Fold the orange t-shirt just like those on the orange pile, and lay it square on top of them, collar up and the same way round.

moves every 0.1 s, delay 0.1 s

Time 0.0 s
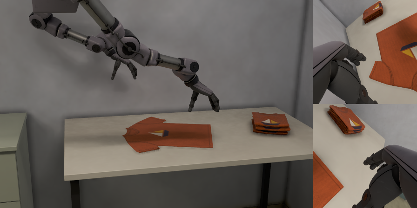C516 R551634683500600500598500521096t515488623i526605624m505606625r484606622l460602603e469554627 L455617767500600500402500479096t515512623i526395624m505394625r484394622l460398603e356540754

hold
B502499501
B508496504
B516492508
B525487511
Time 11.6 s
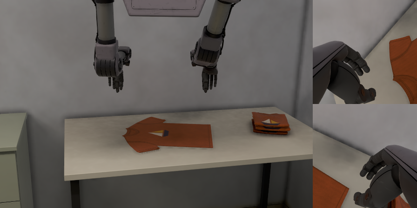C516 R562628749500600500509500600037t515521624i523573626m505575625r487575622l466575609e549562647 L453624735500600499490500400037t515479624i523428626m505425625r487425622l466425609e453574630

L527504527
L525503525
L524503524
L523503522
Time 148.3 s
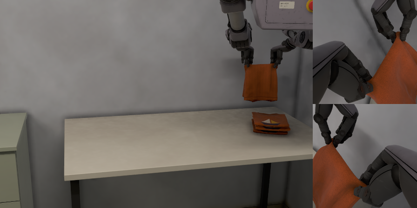C516 R660605797484598509455484588002t519531624i521549625m505547625r489547622l472549610e669556693 L628605801518598505435516425000t514467624i521451625m505451626r489453622l472451610e592556702

B504493505
hold
hold
hold
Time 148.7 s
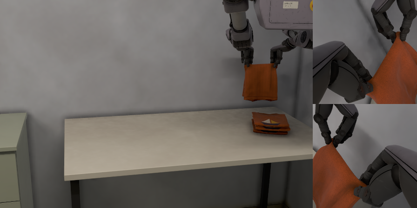C516 R660605799483598509454484588002t519531624i521549625m505547625r489547622l472549610e672556695 L628605802518598505436516425000t514467624i521451625m505451626r489453622l472451610e594556703

hold
hold
hold
hold
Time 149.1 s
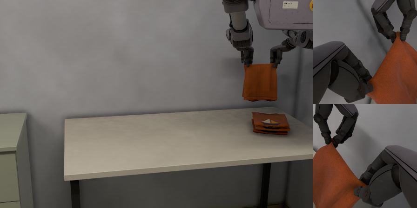C516 R660605799483598509454484588002t519531624i521549625m505547625r489547622l472549610e671556695 L628605802518598505436516425000t514467624i521451625m505451626r489453622l472451610e594556703

hold
hold
hold
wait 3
B493499494
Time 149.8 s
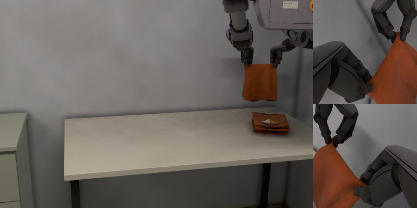C516 R660605799483598509454484588002t519531624i521549625m505547625r489547622l472549610e672556695 L628605802518598505436516425000t514467624i521451625m505451626r489453622l472451610e594556703

B482496484
B473494476
B476495479
B487498489
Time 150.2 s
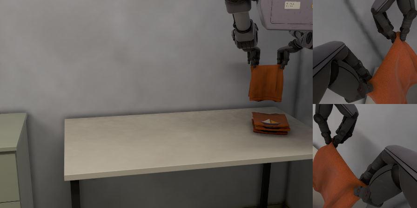C516 R670605789484598509459485590002t519531624i521549625m505547625r489547622l472549610e675556687 L638605794518598504433516428000t514467624i521451625m505451626r489453622l472451610e598556698

hold
hold
hold
hold
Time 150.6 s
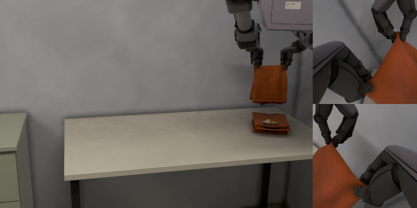C516 R671605787484598510460484590002t519531624i521549625m505547625r489547622l472549610e676556682 L639605792518598504432516428000t514467624i521451625m505451626r489453622l472451610e599556695

hold
hold
hold
hold
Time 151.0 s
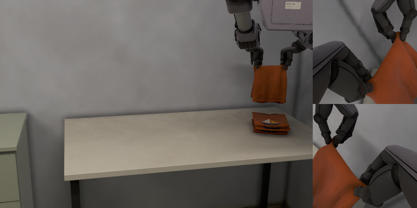C516 R671605787484598510459484590002t519531624i521549625m505547625r489547622l472549610e676556682 L639605792518598504432516428000t514467624i521451625m505451626r489453622l472451610e599556695

hold
hold
hold
hold
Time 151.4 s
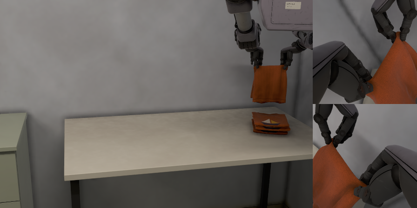C516 R671605787484598510459484590002t519531624i521549625m505547625r489547622l472549610e676556682 L639605792518598504432516428000t514467624i521451625m505451626r489453622l472451610e599556695

hold
hold
hold
hold
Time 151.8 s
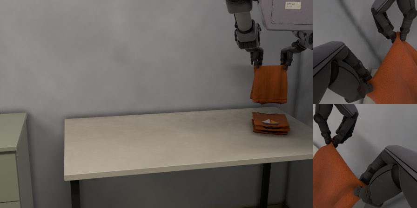C516 R671605787484598510460484590002t519531624i521549625m505547625r489547622l472549610e676556682 L639605792518598504432516428000t514467624i521451625m505451626r489453622l472451610e599556695

hold
hold
hold
hold
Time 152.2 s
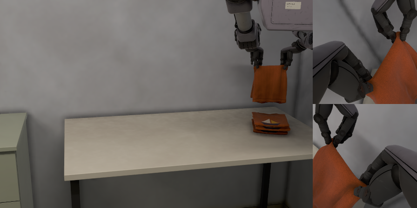C516 R671605787484598510460484590002t519531624i521549625m505547625r489547622l472549610e676556682 L639605792518598504432516428000t514467624i521451625m505451626r489453622l472451610e599556695

hold
hold
hold
hold
